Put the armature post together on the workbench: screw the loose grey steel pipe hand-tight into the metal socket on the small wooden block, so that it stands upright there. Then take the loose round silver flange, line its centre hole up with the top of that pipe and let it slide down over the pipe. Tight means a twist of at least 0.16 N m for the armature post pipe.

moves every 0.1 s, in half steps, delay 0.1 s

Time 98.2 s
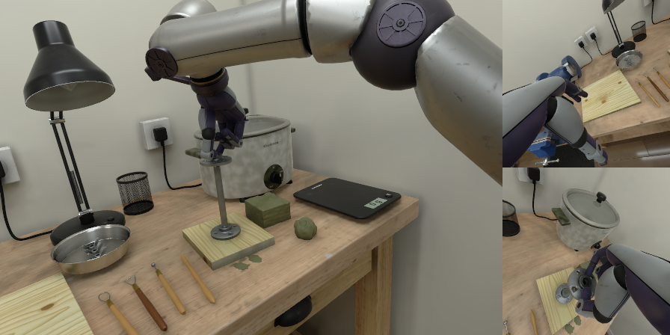C517 R480545403488599489537515591003t518531613i525570615m505531579r489528571 L432524295500600500580500439105t517512636i528385637m506384638r482384634

R500508500
R500508500
R500506500
R502508499
R502508499
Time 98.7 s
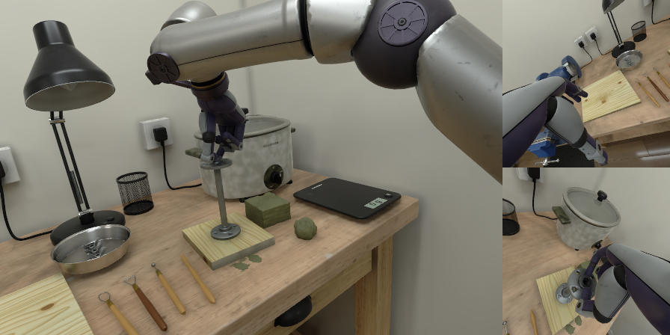C517 R480547403488599489537515591003t518531613i525570615m506531579r489528571 L432524295500600500580500439105t517512636i528385637m505384638r482384634

R500508500
R500508500
R500506500
hold
hold
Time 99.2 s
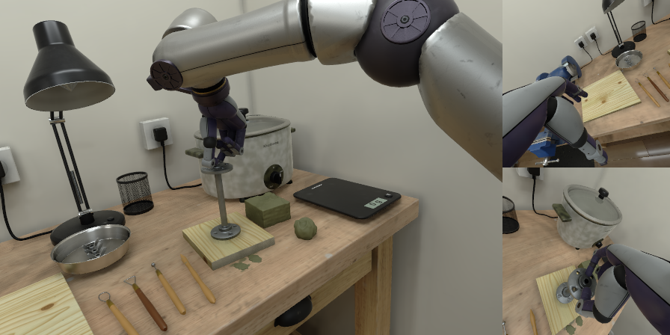C517 R480549403488599489537515591003t518531613i525570615m505531579r489528571 L432524295500600500580500439105t517512636i528385637m505384638r482384634

Rt500504497i500495497
Rt500502499i500498499
Rt500499500i500501500
Ri500501500
Rt500498500i500502500
Rt500496501i501505500m500501505r500500505
Rt500495501i501507499m500502510r500501510
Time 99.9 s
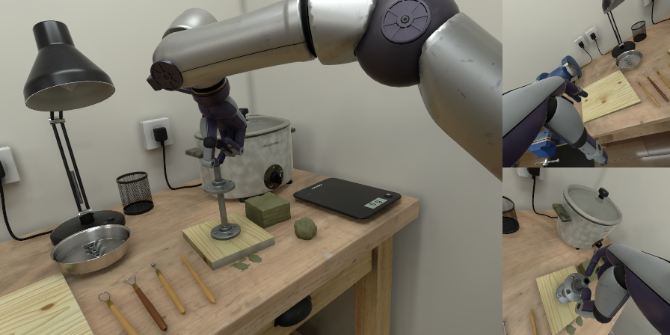C517 R480549403488599489537515591005t518530613i525571615m505531579r489528571 L432524295500600500580500439105t517512636i528385637m505384638r482384634

Rm500502510r500501512
Rm500503510r500502510
Rm500503509r500502508
Rm500502508
Rr500501503
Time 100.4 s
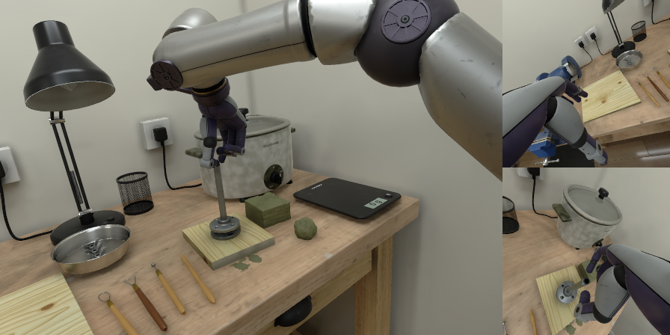C517 R480549403488599489537515591015t517526614i526578614m505535593r489530585 L432524295500600500580500439105t517512636i528385637m505384638r482384634

Ri500499500m500501503
hold
hold
R500492500502498499500t500501500
R500482500504496494500t500503499i500498499m500499499r500500499
R500474500512490485500t500501499i500498500m500500501r500500501
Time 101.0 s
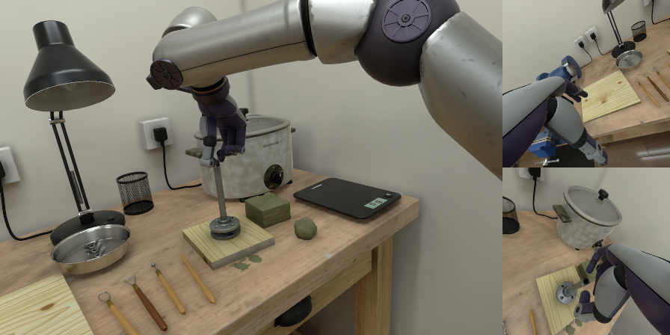C517 R480548403488599490537514592015t518526614i526577614m506536598r489531588 L432524295500600500580500439105t517512636i528385637m505384638r482384634

R498474501519482475500t500502499i500498499m500500499r500499500
R498476501524476466500t500499500i500500501m500501500r500500501
R496482501527472461500
R498484501529472461500m500500501
R498486501526474459500
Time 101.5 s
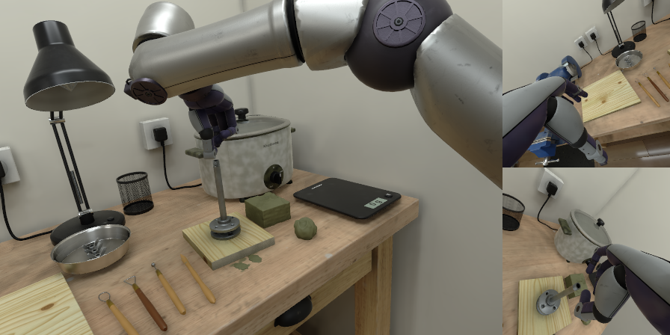C517 R481542404517598511517486598013t517527613i525576614m505537598r489531588 L432524295500600500580500439105t517512636i528385637m505384638r482384634

R501488502524474460500
R498490501524474458500
R498492501522476461500
R498498501520476461500
R500500500520476459500
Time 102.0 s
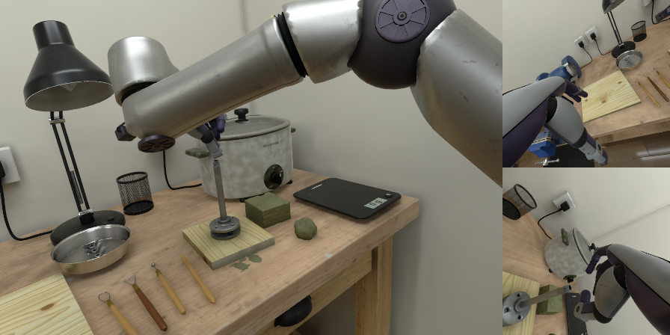C517 R481538405546580539483464592013t517527614i525576615m505536599r489531588 L432524295500600500580500439105t517512636i528385637m506384638r482384634

R498504501517476458500
R498510501517478458500
R498512501517478458500
R498514501517476458500
R500514500515474459500
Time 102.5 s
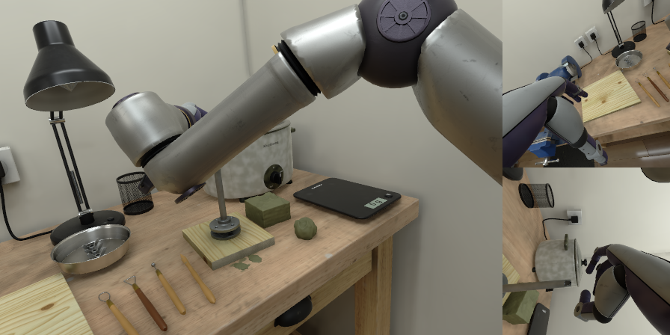C517 R481538406561548563449463577013t517527614i525576615m506536599r489531588 L432524295501600500580500439105t517512636i528385637m505384638r482384634

R500514500515476459500
R498512501515478463500
R498510501510484473500
R500506500505490484500
R500504500
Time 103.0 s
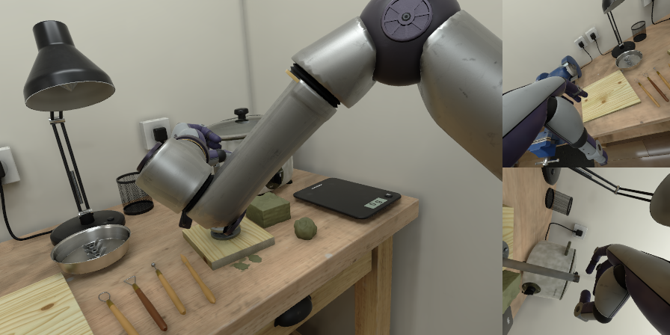C517 R481540407557520579425475561013t517527614i525576615m505536599r489531588 L432524295501600500580500439105t517512636i528385637m505384638r482384634

R503502501501500497500
R500500500
R500500500
hold
R500504500
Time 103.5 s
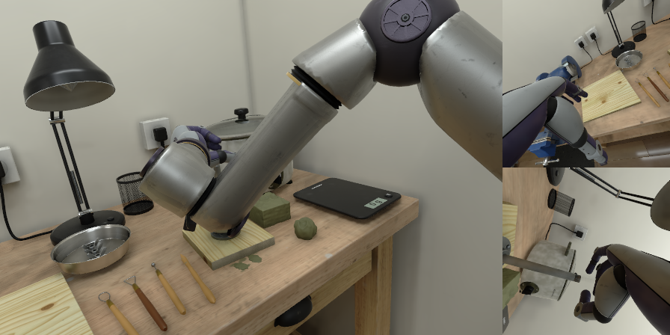C517 R481540407557518580423476560013t517527614i525576615m505536599r489531588 L432524295500600500580500439105t517512636i528385637m506384638r482384634

R500510500t500502499i500497499
R501518502t500505499i500495499
R501524502i500495500
R501528502t500501500i500499500
R501526502t500501499i500498499m500499497r500499497
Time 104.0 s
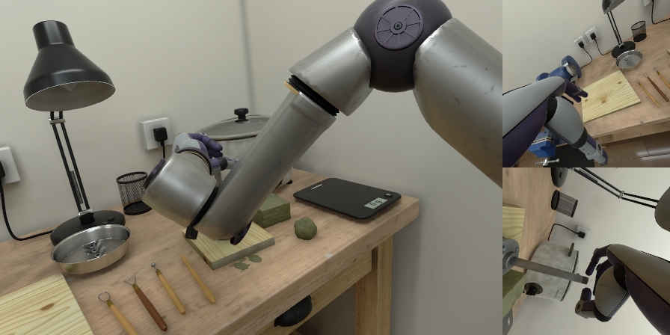C517 R481545407557518580423476560007t517531613i525571614m505536599r489531588 L432524295500600500580500439105t517512636i528385637m505384638r482384634

R498520501t500501500i500498500m500500499r500500499
R498512501t500499500i500498500
Rt500502500i500496499m500499497r500499497
R500510500t500504499i499495498m500498495r500499495
Rm500498495
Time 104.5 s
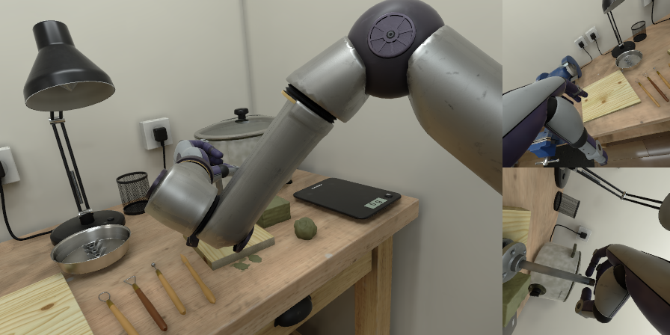C517 R481547407557518580424476560004t517532612i525568613m505536595r489530586 L432524295500600500580500439105t517512636i528385637m506384638r482384634

Rt500500501i500503502m500501503r500501504
Rt500500501i500500502m500502507
Rt500503501i500497502m500502507
Rt500504500m500501504
Rt500505500i500495500
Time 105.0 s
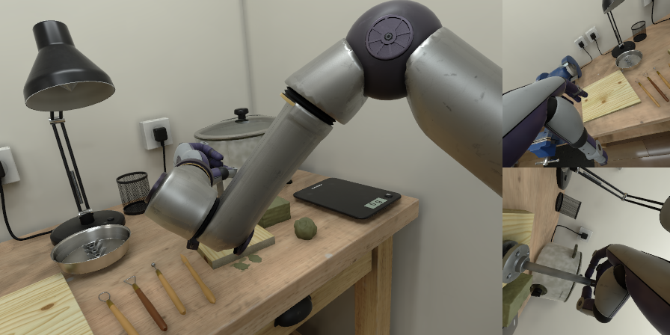C517 R481548407557518580423476560000t518536613i524565614m506536597r489531588 L432524295500600500580500439105t517512636i528385637m505384638r482384634

Ri500500499
Ri500501499
Rt500501498i499495497m500501500r500500498
Rt501506496i499489494m500498495r500498495
Rt501510494i499486492
Ri499488492m500498495r500499495
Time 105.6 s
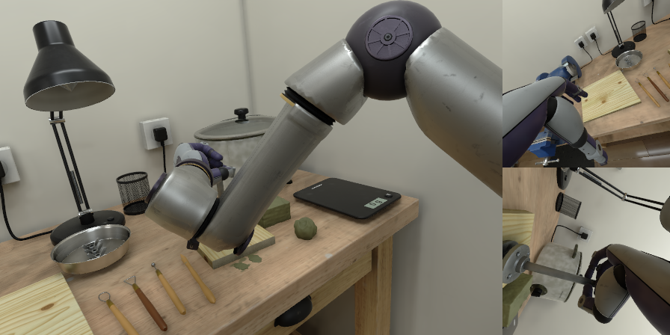C517 R481548407557518580423476560000t517538612i524562614m506535594r489530585 L432524295500600500580500439105t517512636i528385637m505384638r482384634

Rt502512494i499488493m500498495r500499495
Rm500498495r500499495
Rt502512493m500499495r500499495
R501498502i499488492m500499495r500499495
R499494503500498500500m500499495r500499495
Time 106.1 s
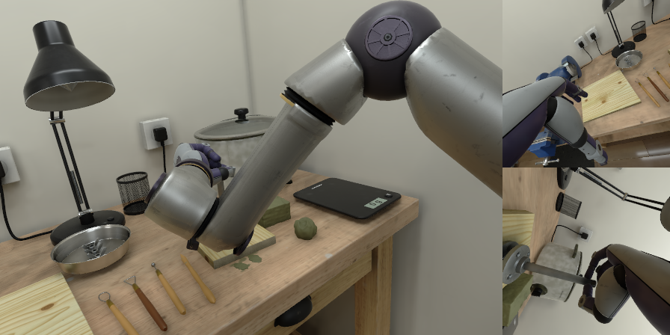C517 R481548407557518580424477560000t517538613i524562614m505532587r489528578 L432524295500600500580500439105t517512636i528385637m505384638r482384634

R496486506m500499495r500500495
R487474511503496501500
R477466519503494501500t501513491i499490494m500500496r500501497
R465470533501492502500
R452482544498490501500
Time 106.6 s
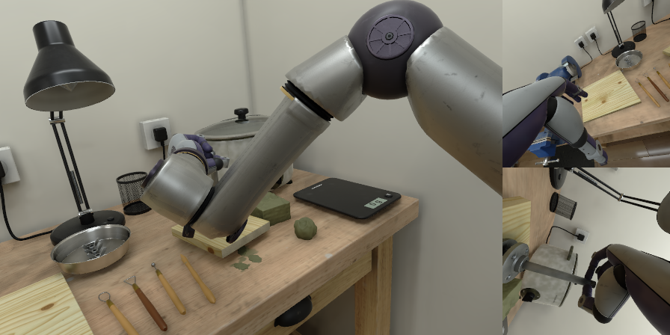C517 R477543411555517582422476557000t517538614i524560612m506531580r489528571 L432524295500600500580500439105t517512636i528385637m505384638r482384634

R442492554500490500500
R437494558501490502500
R435496558501490502500
R437498558500490500500
R441502556500488500500
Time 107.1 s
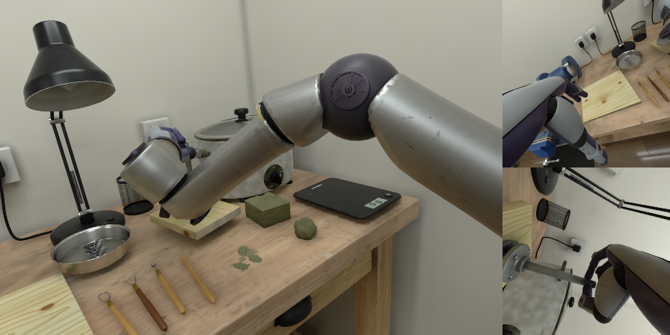C517 R460542426548518586418476552000t517538614i524560613m505531579r489528571 L432524295500600500580500439105t517512636i528385637m506384638r482384634

R445502550503488501500t501513490i499491496
R455512541503490501500
R467520528500492500500
R481518517500494500500
R490512508
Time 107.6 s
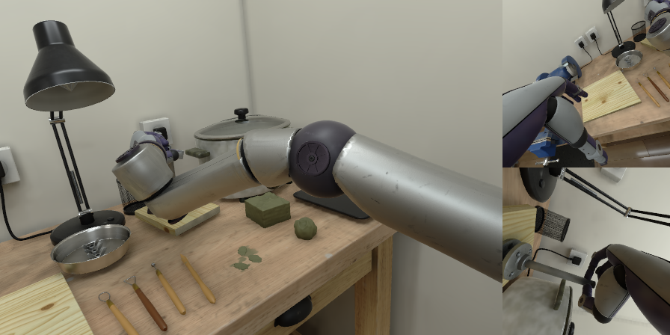C517 R448546437542518589414477545000t518538614i524561614m505531579r489528571 L432524295500600500580500439105t517512636i528385637m506384638r482384634

R497506503501498502500
hold
hold
hold
hold
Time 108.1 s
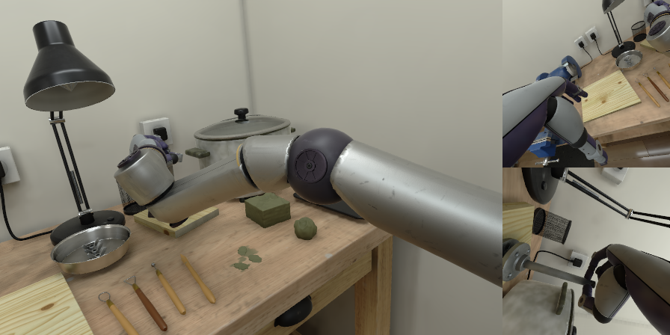C517 R447547438541517590414476544000t517538614i524561614m506531579r489528571 L432524295500600500580500439105t517512636i528385637m505384638r482384634

R500500500
R500502500
R499504498t501513489i499491495
R499504498
R500504500
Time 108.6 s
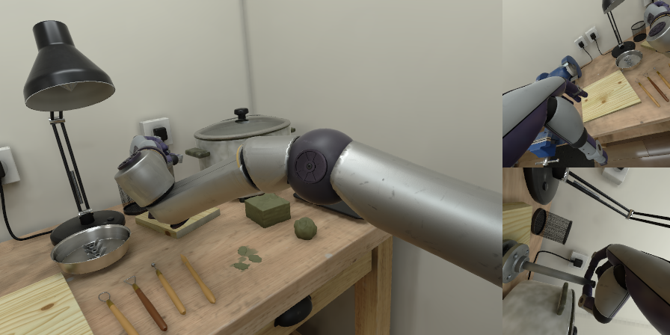C517 R447548438541517590414476544000t517539614i524561614m506531579r489528571 L432524295500600500580500439105t517512636i528385637m505384638r482384634

R500504500
R500506500
R500508500
R500498500
hold
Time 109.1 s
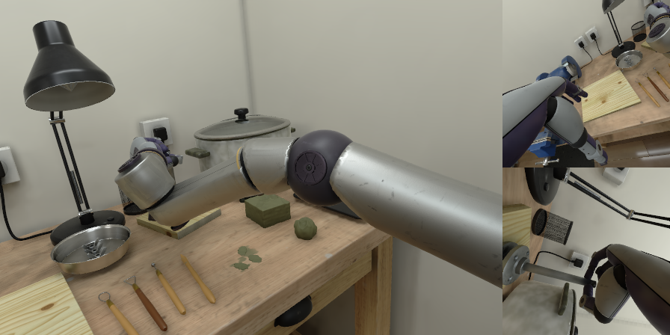C517 R447549438541517590414476544000t516539614i524561614m506531579r489528571 L432524295500600500580500439105t517512636i528385637m506384638r482384634

hold
R500498500
hold
hold
R500500500
R500502500
hold
R500502500
hold
Rt502513488i499491496
R500498500
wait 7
Rt502514489i499492496
R500500500t501507496i499496499
Rt500499500i500501500
hold
Rt500498500i500502500
Rt500498500i500502500
Rt500496500i500503500
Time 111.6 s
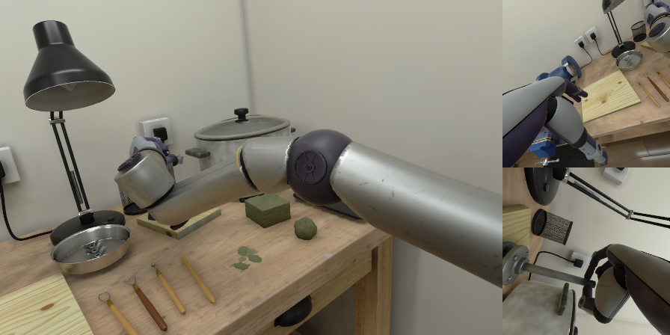C517 R447548438541517590414476544000t517537615i524563615m505531579r489528571 L432524295500600500580500439105t517512636i528385637m506384638r482384634

Rt501495500i501507499m500501508r500500507
Rt501497499m500502510r500501512
Ri500503500m500504512r500501512
Rm500503510r500502510
Rt500501499m500503509
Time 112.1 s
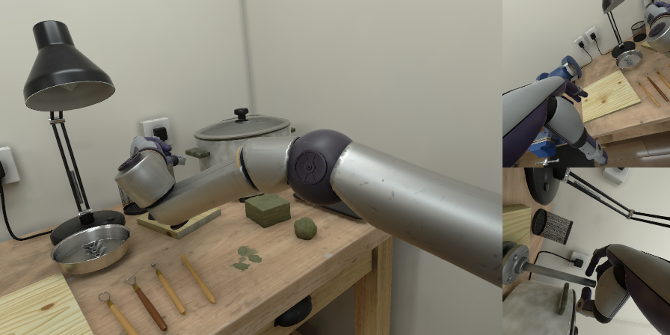C517 R447548438541517589414476544003t517532614i525570614m506534590r489529583 L432524295500600500580500439105t517512636i528385637m506384638r482384634

Rr500501504
Rm500501504r500501502
hold
Rt500499500
R500496500t500494501i501506500
R501492497t500491503i501508500
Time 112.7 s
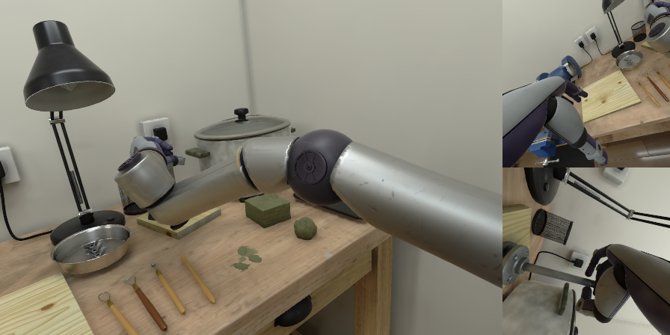C517 R447548438541517590414476544004t517533613i525569614m505536598r489531588 L432524295500600500580500439105t517512636i528385637m505384638r482384634

R501478489t500495501i501505500
R501462478t500494502i501507500
R504458456t500493502i501508502
R508464432
R509472415
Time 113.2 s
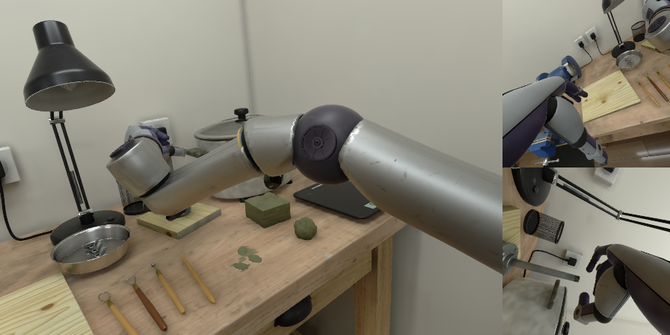C517 R448540431541517590414476544021t517522616i526582616m506536598r489531588 L432524295501600500580500439105t517512636i528385637m505384638r482384634

R510476406i500501500
R508484419
R505490447
R502496474
hold
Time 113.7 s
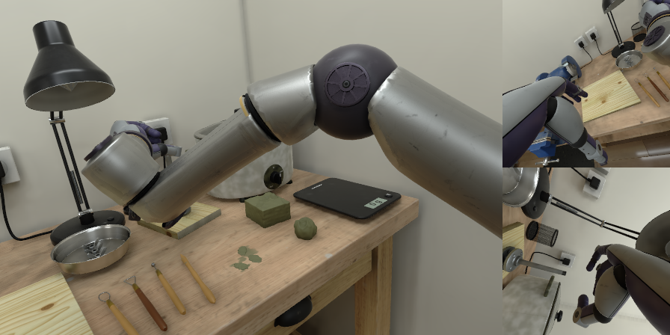C517 R450535411540517590413475544024t517519617i526584616m506536598r489531588 L432524295501600500580500439105t517512636i528385637m506384638r482384634

hold
R500500500
hold
hold
hold
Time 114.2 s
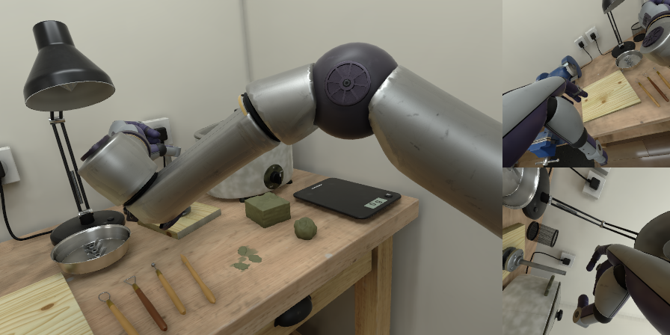C517 R450535411541517590414476544024t517519617i526584616m506536598r489531588 L432524295500600500580500439105t517512636i528385637m505384638r482384634

hold
hold
hold
hold
hold
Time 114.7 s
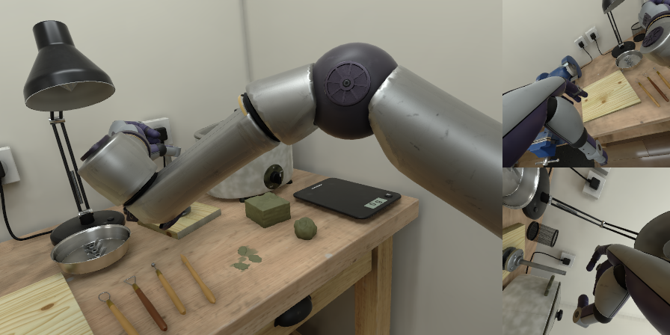C517 R450535411541517590414476544024t517519617i526584616m505536598r489531588 L432524295500600500580500439105t517512636i528385637m506384638r482384634

done
